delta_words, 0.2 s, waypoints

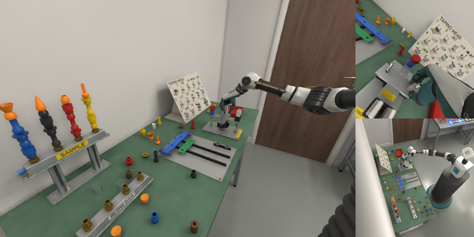R 297 398 898, 1 100 -2, -89 2 46, 14, tips 15 31 124, 24 59 125, 6 61 126, -11 43 56, -22 41 51. Base. Camera 510, -1 44 90, 100 1 0

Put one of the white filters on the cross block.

R up 11 tipaway 0 open 7t500495500i500504500m500504500r501500501l500500500 B500500500
